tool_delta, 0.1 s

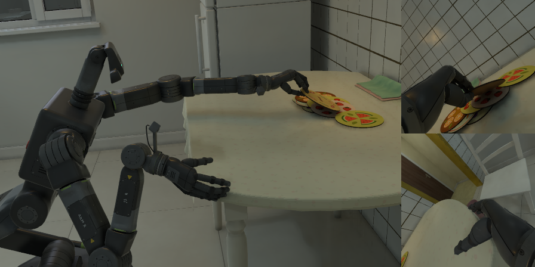R 3 533 1116, 89 24 38, 33 23 -92, 96, tips 15 -12 123, 21 106 124, 4 106 125, -13 107 122, -28 104 102. L 354 485 1671, 77 63 6, -63 77 -5, 1, tips 15 -36 124, 22 -50 125, 4 -53 124, -12 -54 121, -28 -50 109. Camera 1333, -3 35 94, 100 8 0

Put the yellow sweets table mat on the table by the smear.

R500500500 L499499497500500500499t501490497i498510497m500503500r500502500l501502500
